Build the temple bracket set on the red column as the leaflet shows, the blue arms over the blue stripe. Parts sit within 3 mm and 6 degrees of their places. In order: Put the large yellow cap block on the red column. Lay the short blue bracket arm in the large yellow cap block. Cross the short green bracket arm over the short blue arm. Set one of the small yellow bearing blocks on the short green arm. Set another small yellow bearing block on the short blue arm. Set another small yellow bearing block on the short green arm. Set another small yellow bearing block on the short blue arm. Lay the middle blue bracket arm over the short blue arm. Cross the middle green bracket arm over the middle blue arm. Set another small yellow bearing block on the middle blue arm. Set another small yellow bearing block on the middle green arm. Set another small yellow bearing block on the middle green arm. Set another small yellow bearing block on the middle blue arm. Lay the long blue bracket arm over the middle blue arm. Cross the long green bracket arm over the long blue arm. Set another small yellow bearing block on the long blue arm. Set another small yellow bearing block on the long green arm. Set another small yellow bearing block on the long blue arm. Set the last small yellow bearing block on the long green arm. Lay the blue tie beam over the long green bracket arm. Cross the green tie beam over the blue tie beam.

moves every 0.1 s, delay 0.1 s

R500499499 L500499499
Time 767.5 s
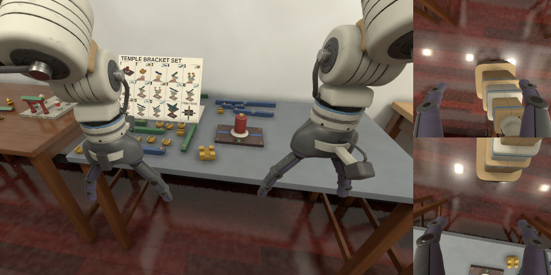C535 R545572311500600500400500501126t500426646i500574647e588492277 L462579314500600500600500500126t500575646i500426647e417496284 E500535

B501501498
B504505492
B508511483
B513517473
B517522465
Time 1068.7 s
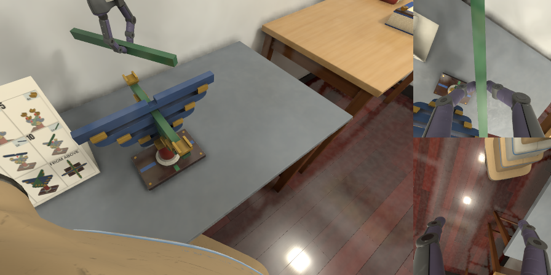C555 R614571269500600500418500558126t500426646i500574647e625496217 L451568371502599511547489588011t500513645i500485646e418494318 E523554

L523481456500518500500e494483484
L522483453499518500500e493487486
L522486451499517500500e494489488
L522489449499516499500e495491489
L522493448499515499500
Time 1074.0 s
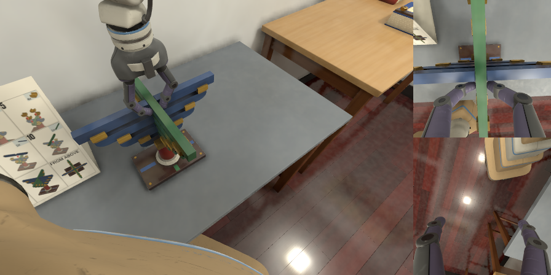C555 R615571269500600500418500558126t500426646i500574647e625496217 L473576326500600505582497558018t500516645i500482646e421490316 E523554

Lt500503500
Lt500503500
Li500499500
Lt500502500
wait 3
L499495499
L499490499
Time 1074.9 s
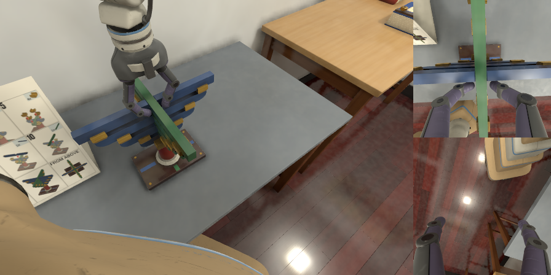C555 R615571269500600500418500558126t500426646i500574647e625496217 L473576326500600505582497558026t500522645i500479646e421490316 E523554

L499480500
L497470502t500507500i500493500
L490461508499500500500t500519500i500481500
L483454514t500519500i500481500e493483479
L477453520499500501500e497478474
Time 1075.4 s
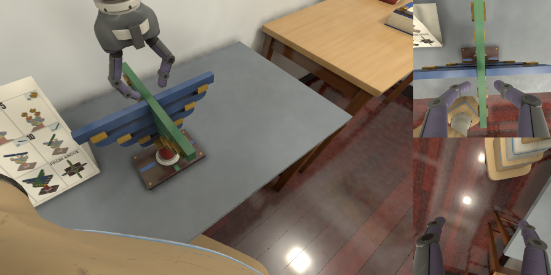C555 R615571269500600500418500558126t500426646i500574647e625496217 L470562328501600504582497558048t500533646i500469647e418485311 E523554

L475455523499500501500e504478475
L478463521e510482480
L482470518e515484482
L488480512500500501500e515489488
L493488507
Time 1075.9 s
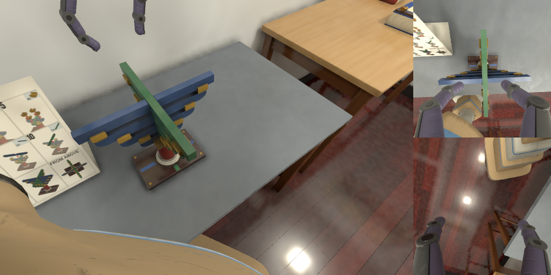C555 R615571269500600500418500558126t500426646i500574647e625496217 L460542339501600502582498558066t500542646i500459646e420475298 E523554

L497495503
L498498500
hold
hold
hold
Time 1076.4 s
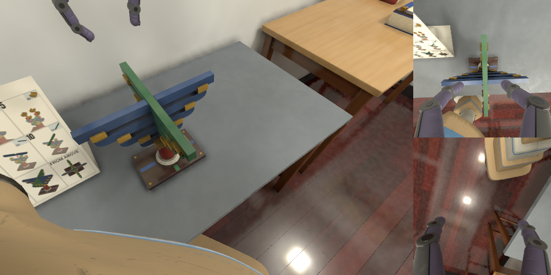C555 R615571269500600500418500558126t500426646i500574647e625496217 L459541340500600502582499558066t500542646i500459646e421474297 E523554

hold
hold
hold
hold
hold
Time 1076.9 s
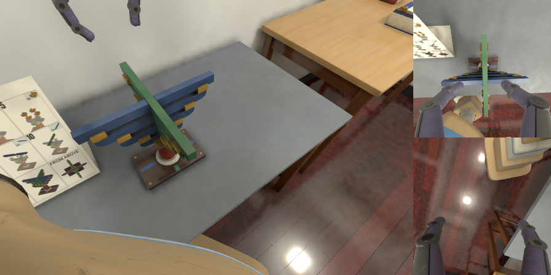C555 R615571269500600500418500558126t500426646i500574647e625496217 L459541340500600502582499558066t500542646i500459646e421474297 E523554

done
